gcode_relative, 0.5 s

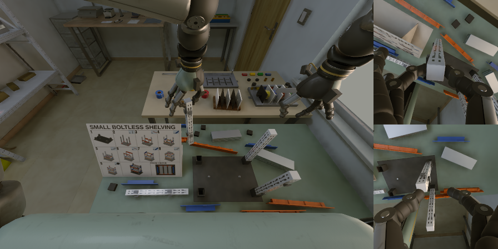R 431 -368 1119, 0 0 -100, -3 -100 0, 36, tips 0 -27 145, 23 103 129, 0 26 147, -23 103 129. L 494 -9 1112, 5 4 -100, 40 -92 -1, 18, tips 0 18 143, 23 -78 145, 0 -17 146, -23 -78 145. Base. Head 0 52. Camera 130 -2 1443, 62 0 -79, 0 -100 0

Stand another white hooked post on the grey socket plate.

T1 G91 G1 X-0.3 Y0.0 Z0.1 A0.0 B0.0 C0.0 S35.4
T2 G91 G1 X-40.2 Y-8.8 Z7.0 A0.5 B-0.6 C-21.9 S3.2
